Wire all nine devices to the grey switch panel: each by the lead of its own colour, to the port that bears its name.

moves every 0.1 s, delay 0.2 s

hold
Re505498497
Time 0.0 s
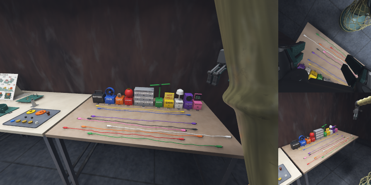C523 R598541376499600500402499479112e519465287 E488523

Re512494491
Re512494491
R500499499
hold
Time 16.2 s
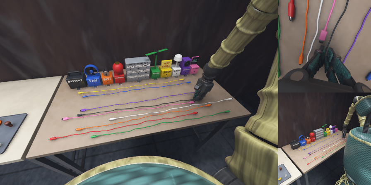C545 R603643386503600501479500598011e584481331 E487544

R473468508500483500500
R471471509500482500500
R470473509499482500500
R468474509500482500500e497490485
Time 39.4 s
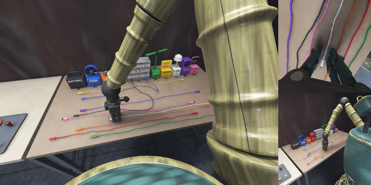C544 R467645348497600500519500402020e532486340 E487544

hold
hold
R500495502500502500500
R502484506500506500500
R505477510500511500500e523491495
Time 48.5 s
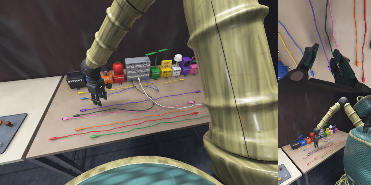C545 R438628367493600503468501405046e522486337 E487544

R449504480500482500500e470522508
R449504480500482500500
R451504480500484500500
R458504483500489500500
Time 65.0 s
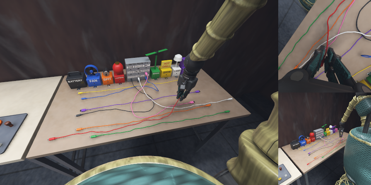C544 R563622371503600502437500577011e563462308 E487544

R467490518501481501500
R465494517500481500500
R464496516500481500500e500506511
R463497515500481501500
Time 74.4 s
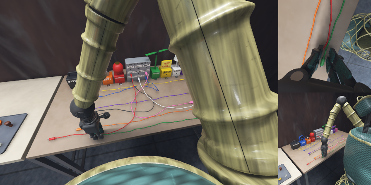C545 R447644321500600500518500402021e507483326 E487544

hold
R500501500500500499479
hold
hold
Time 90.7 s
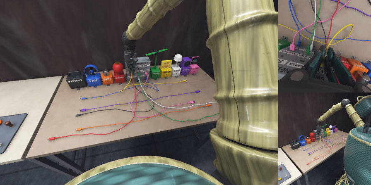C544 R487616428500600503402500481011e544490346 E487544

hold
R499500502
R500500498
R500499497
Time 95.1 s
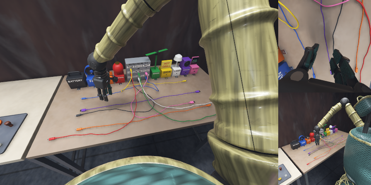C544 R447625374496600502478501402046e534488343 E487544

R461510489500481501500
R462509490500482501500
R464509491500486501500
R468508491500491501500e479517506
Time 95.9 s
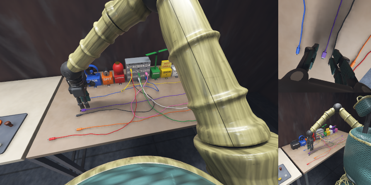C544 R418632367494600499523500403046e515503350 E487544

hold
R500502500500501500483
R500511499500502500500
R500520498500503500500
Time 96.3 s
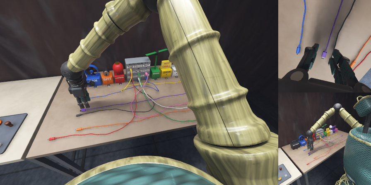C544 R418632367494600499523500403046e516503350 E487544

R500524498
R500521499500501500500
R500516500
R500511500
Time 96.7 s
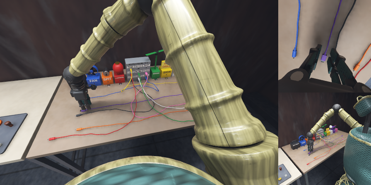C544 R418640366494600499520500402029e512505351 E487544

R500506499
hold
hold
R500502500500500500490
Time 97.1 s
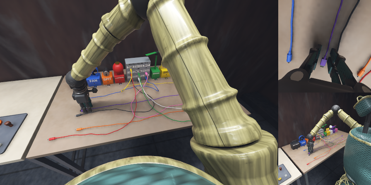C544 R418644366494600499519500402029e510508351 E487544

R500501500500500500490
R500501500500500500475
hold
R500501500
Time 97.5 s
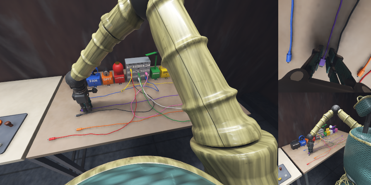C544 R418645366494600499519500402019e509508351 E487544

hold
R502494502500502500500
R507481504500506500500
R513470507500511500500e519480492
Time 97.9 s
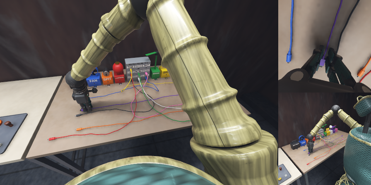C544 R418644366494600499519500402016e509507351 E487544

R518467509500515500500e522477490
R521469511500517500500e521476489
R522471513500519500500
R524473513500519500500
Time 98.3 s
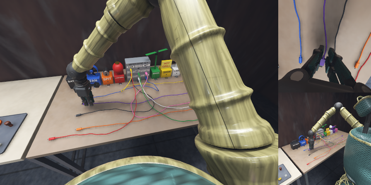C544 R424632370494600501501501400016e516500348 E487544

R525474513500519499500
R527476514499519499500
R529479515500519500500
R532483515500518500500
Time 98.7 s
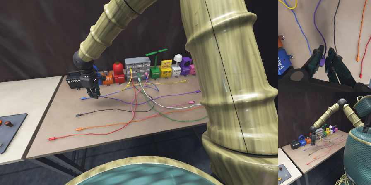C544 R435621375494600502472501404016e525489342 E487544

R533485514500518500500e521486489
R533487514500519499500e520487489
R534490514500519499500e516487488
R535491514500518500500
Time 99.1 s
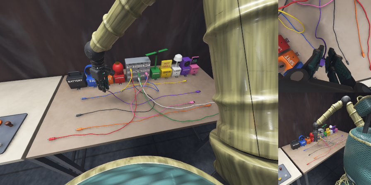C544 R449613382494600504446500416016e534482336 E487544

R536493513500518500500
R536494513500519499500
R536496513500519499500
R535497513500519499500
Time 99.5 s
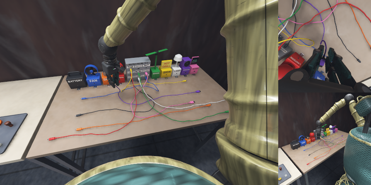C544 R464610387495600505425500434016e542477331 E487544

R536498514500519500500e512494492
R536498514500518500500e512495493
R536499514500518499500e509495494
R537499517501516499500
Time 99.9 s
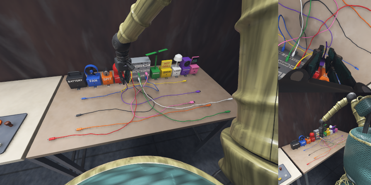C544 R480608393497600506409499458016e547473327 E487544

R538501520501513499500
R539505525500508500500
R536510530500503500500
R526513532
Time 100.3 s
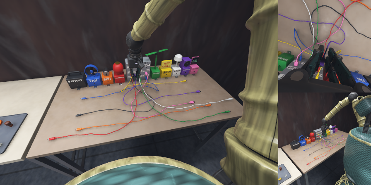C544 R497609401499600507402500479016e552472326 E487544

R511515530e504517522
R501512521e499514517
R499506509
hold
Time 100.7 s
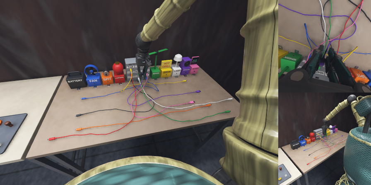C545 R506615414499600506402500481016e558478334 E487544

hold
hold
R494501516
R489500530
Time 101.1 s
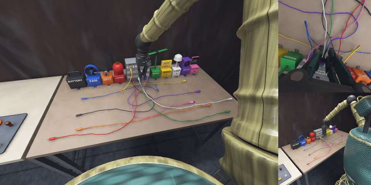C544 R506615415499600507402500480016e558480336 E487544

R489501530
R492500521
R497498512
R499499506
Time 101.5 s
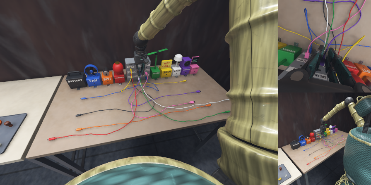C545 R502616426499600506402500480016e555485341 E487544

R501500504
R502500503
R501500504
R500500505
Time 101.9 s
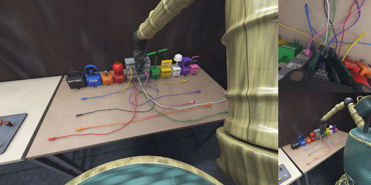C544 R502615428499600506402500480016e554486343 E487544

R498500505
R497499508
R497500510
R497500511
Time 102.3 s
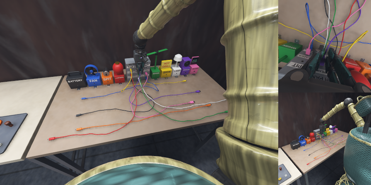C544 R502615430499600506402500481016e554487344 E487544

R498500508
hold
hold
R499500503
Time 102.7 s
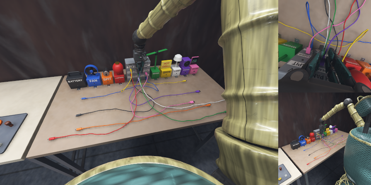C544 R502615431499600505402500481016e553488346 E487544

R500500498
R500500497
hold
hold
R500499499500500500500
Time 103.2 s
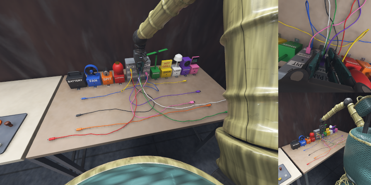C545 R502615430499600507402500481016e553487344 E487544

hold
hold
hold
R500499500
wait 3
R500500499500500500530
R500499499
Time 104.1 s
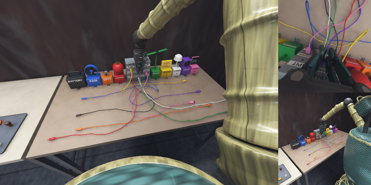C545 R502615430499600507402500481016e554487344 E487544

R499499498
hold
hold
hold
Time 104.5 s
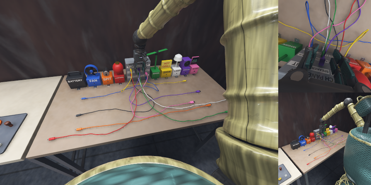C544 R502615430499600507402500480046e554487344 E487544

R501498498
R502489492
R503481483500501500500
R506479469500505500500
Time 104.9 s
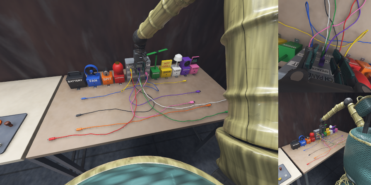C545 R502614429499600507402500481046e554487343 E487544

R511483459499509500500
R520490457499514500500
R529498461499517500500e506478470
R537505468499519500500e509483476
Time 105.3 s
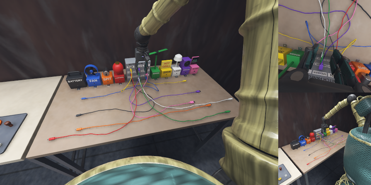C544 R506607415499600507400500490046e556477333 E487544

R543509474499519500500e509488481
R546511479499519499500e509491485
R547511481499519499500e509493488
R547512482499519500500e508495490
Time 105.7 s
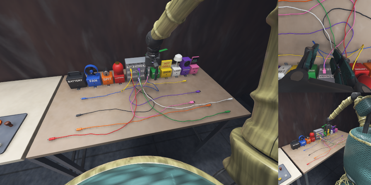C544 R523609402500600506402499518046e559469321 E487544

R547512483499519500500e508496492
R547512483499518499500e508497493
R546512483499518499500
R546513483500519500500
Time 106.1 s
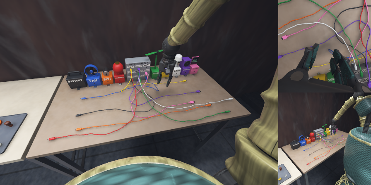C544 R543615394502600505411499546046e563466316 E487544

R547512483500519500500
R547512483499518499500
R546512483499518499500
R547512483500519500500
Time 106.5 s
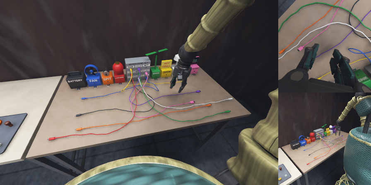C544 R564620386502600504427499569046e568466314 E487544

R547512483500519500500
R548513482499518499500e517504502
R547513483499519499500e518505503
R546512483500519500500e517505503
